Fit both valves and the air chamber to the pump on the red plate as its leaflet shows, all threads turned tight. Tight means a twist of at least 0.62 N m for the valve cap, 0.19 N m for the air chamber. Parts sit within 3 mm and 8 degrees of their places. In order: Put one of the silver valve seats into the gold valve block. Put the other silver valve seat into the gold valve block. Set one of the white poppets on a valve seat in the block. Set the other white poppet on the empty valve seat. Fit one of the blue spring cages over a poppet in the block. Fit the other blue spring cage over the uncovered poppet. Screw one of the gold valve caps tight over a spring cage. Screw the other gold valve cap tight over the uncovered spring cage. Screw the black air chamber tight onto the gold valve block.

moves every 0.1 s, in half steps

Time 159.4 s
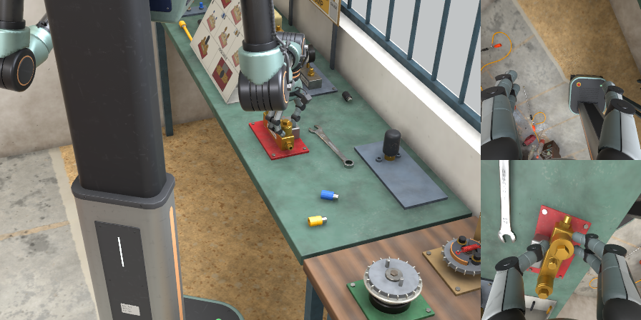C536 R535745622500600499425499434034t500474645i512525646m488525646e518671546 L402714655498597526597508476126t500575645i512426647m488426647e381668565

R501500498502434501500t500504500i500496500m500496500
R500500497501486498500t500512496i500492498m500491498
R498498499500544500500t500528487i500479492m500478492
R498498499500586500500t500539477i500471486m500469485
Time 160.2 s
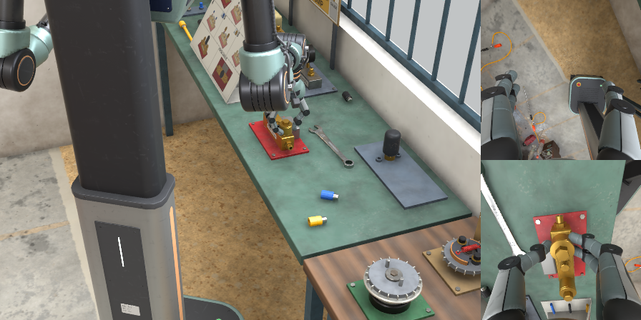C536 R535745621499600500401499484025t500479644i512520645m488522646e518671546 L402714655498597526597508476126t500575645i512426647m488426647e381668565

R499498502500610500500t500528487i500479492m500475491
R500498503500612500500i500480492m500476491
R500498503498610499500t500527488m500477491
R502498504500610497500t500526488i500481493
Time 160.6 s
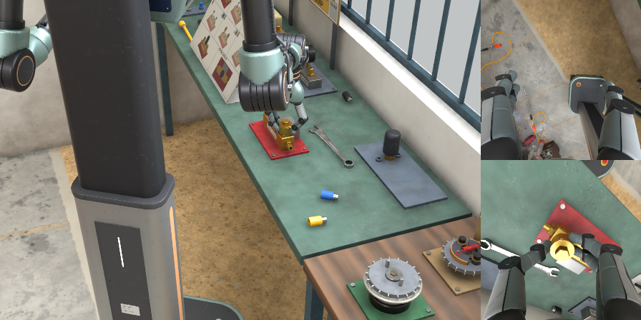C536 R534745621499600500421500561025t500479644i512519645m488522646e518671546 L402714655498597526597508476126t500575645i512426647m488426647e381668565

R502498504501610498500
R503498502501612498500t500525489i500482494m500478492
R505498504500610500500
R505498504500610500500
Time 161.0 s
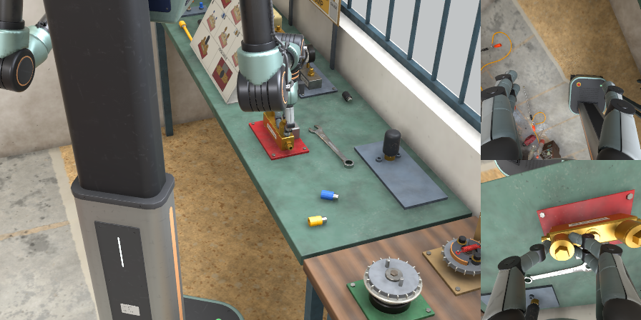C536 R534745621499600500491500600025t500479644i512519646m488522646e517671546 L402714655498597526597508476126t500575645i512426647m488426647e381668565

R506498502498610499500m500479492
R507498500498610499500t500524490i500483494
R507498500500612497500i500484494m500480493
R506498499500608497500t500523490i500485494m500481493
